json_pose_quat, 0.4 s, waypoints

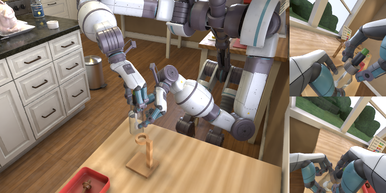R 663 -74 140, 1 -1 -100, 29 96 0, 39, tips 19 27 153, 30 88 155, 6 85 153. L 655 -68 62, 79 -39 -46, -43 -90 4, 32, tips 21 -22 153, 22 -93 155, 9 -56 79. Base. Camera 1212 386 636, -67 -50 -54, -59 80 -1
{"right": {"position": [0.663, -0.074, 0.140], "rotation": [0.006, 0.146, 0.989, -0.003], "gripper": 0.039, "thumb": [0.019, 0.027, 0.153], "index": [0.030, 0.088, 0.155], "middle": [0.006, 0.085, 0.153]}, "left": {"position": [0.655, -0.068, 0.062], "rotation": [0.129, 0.837, -0.176, 0.501], "gripper": 0.032, "thumb": [0.021, -0.022, 0.153], "index": [0.022, -0.093, 0.155], "middle": [0.009, -0.056, 0.079]}, "base": [0.000, 0.000, 0.000]}

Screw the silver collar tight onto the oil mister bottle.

{"right": {"position": [0.662, -0.073, 0.140], "rotation": [0.000, -0.179, 0.984, -0.004], "index": [0.030, 0.087, 0.155]}, "left": {"position": [0.655, -0.067, 0.061], "rotation": [0.131, 0.839, -0.174, 0.499], "gripper": 0.017, "thumb": [0.025, -0.057, 0.144], "index": [0.026, -0.059, 0.145], "middle": [0.009, -0.055, 0.079]}}
